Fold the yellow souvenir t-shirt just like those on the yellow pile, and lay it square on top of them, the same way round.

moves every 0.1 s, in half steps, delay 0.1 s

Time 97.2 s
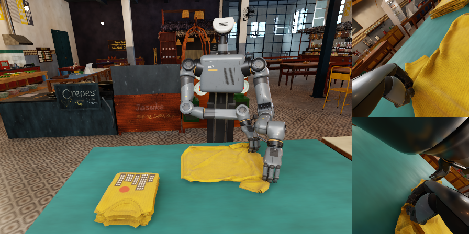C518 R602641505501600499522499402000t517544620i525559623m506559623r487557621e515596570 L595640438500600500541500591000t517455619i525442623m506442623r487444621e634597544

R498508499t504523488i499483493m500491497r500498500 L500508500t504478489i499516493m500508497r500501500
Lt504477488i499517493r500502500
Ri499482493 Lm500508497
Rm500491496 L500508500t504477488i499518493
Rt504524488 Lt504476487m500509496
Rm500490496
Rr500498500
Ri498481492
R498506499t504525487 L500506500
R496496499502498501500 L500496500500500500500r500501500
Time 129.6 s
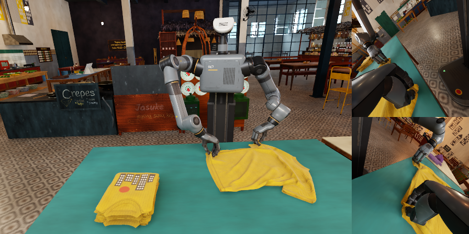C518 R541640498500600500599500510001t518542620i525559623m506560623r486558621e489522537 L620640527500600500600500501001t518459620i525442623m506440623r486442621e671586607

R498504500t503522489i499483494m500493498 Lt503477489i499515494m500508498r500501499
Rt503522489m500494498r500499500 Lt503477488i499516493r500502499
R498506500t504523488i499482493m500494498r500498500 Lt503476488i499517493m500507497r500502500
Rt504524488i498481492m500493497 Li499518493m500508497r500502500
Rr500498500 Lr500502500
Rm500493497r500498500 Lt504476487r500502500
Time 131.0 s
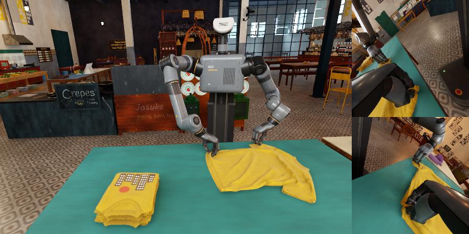C518 R541639498500600500599500510000t517543621i524558625m506556623r487553621e489521537 L620640527500600500600500501000t517457621i524443624m506443624r487447622e671586607

R498490515500502500500e482492511 L500484500t505474486i498520491r500501499
R499490519500504500500e477492514 L500488498m500510496r500502499
R498492523500504500500e477494514 L501490498t505473486
R496496526500506500500e473496517 L501492498
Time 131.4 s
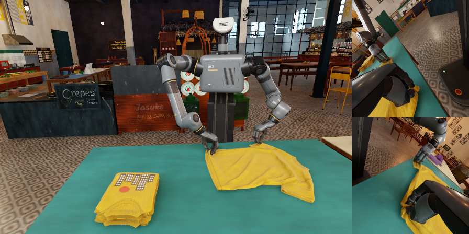C518 R540637501500600500600500509000t517544621i524558625m506556623r487552621e485521540 L621637527500600500600500501000t517457621i524443624m506443624r487447621e672586607

R498496525500506500500e475498517 L501494498i498521491m500510495
R498496525500504500500e483494513 L501496498
R497498521500504500500e486498510 L501498498r500501500
R498500517e491498506 Lt505472485
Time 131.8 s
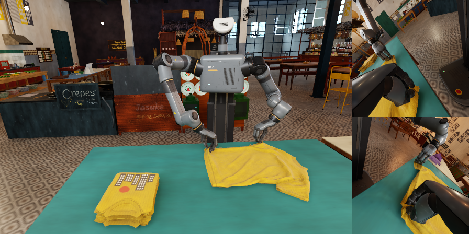C518 R540637507500600500600500505000t517544621i524558625m506556623r487552621e480520543 L621636526500600500600500501000t517457621i524443625m506444624r487448621e672586607

R499502511e497498503 L501500498
R499500504e497498503 Lr500501500
L500500500m500511495
hold
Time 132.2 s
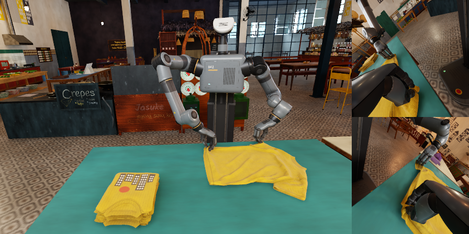C518 R539637509500600500600500504000t517544621i524558625m506556623r487552621e478519544 L621635526500600500600500501000t517457621i524443625m506443624r487449621e672586606

hold
R500496498502502500500 L500490498502500500500i498521491
R499492496 L500480494504500499500
R500488494504500501500 L499470488506500500500
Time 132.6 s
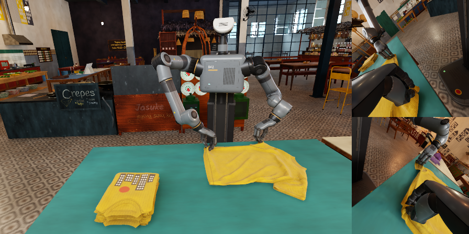C518 R539636509500600501600500503000t517544621i524558625m506556623r487552621e478519544 L621634525500600501600500501000t516457621i524443625m506444624r487449621e672586606

R500486492506500500500 L499462482508498500500i498522490r500501500
R501482489508500500500 L500454475508498500500
R501480487508500500500e513492493 L499452471511500501500
R500482485508500500500e511498493 L500454467513500501500t505471485
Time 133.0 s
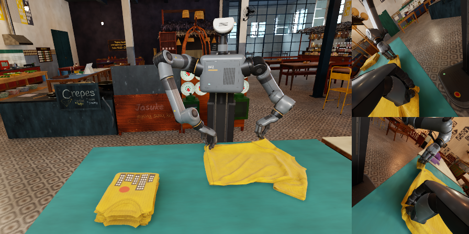C518 R540632507500600506600500503000t517544621i524558625m506556623r487552621e481516543 L621625521500600507600500502000t516457621i524443625m506444625r487449621e674587599

R498486484508502500500e511498493 L499460463512498499500
R499486482508502500500e511500493 L498466461510498499500
R501488479508500500500e511502493 L499468457511498501500r500502499
R501488479508500500500e509506494 L500470452510498499500
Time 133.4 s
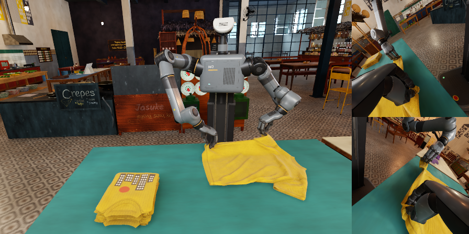C518 R539629504500599512600500502000t517544621i524558625m506556623r487552621e483515541 L621617513500599515600499503000t516457622i524443625m506444625r487449622e675589585

R500488477506502500500 L499472449510498499500e508490428
R500490475506502500500 L498476445510498499500e516478428
R499492473506500500500e512512491 L500478442510498499500e506478428
R501494473506500500500e510518491 L502484442508496500500e493486434
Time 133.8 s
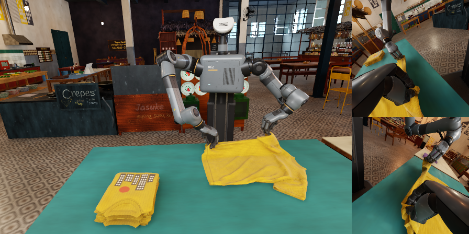C518 R539627499500599517600500501000t517544621i524558625m506556623r487552621e486516540 L621611502500597523600498505000t516457622i524443625m506444625r487450621e677587569

R500498475506502500500e512518491 L500490442508498500500e498480436
R500500475506502500500e512520491 L498496443508498500500e505470439
R500500475504502501500e510522491 L500504444506498500500e496476443
R500504475504502501500e511522493 L500512444506498500500
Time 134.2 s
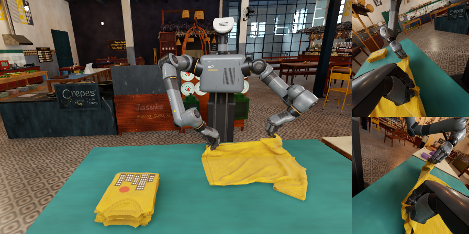C518 R540626493500598522600500500000t517544621i524558625m506556623r487552621e488520538 L621609489500595530600498506000t516457622i524443625m506444625r487450621e677582555

R500508475504502501500e513526493 L498518445506498499500
R500510475504502501500e513530493 L498522445504498499500
R498512476504502501500e513534493 L498526445504500499500
R500512477504502501500 L499528449504500499500
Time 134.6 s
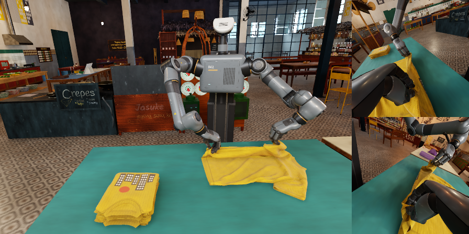C518 R539628488499597525600501499000t517544621i524558625m506556623r487552621e491526536 L621613477500594535600498507000t516457622i524443625m506444625r487450621e672580544

R501512479504502501500 L500530452504498499500
R499512482e510530499 L500532459
R498514486e506532500 L499536463
R498516486e510532499 L498542468
